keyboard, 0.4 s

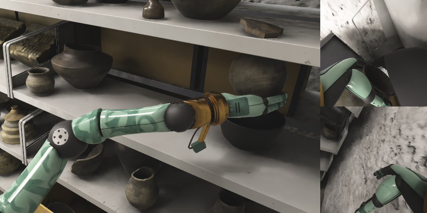R 214 414 56, 0 100 0, 98 0 21, 81, tips 13 -10 103, 18 89 104, 3 90 105. L 225 238 536, 56 13 82, -80 34 50, 79, tips 13 6 104, 18 -86 105, 4 -85 106. Camera 1661, 2 44 90, 100 -5 0

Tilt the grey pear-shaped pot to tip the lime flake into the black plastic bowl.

L> d1 f1 s3 i3 q1 j2 x15 thumb 0 1 0 index 2 0 0 middle -1 1 0
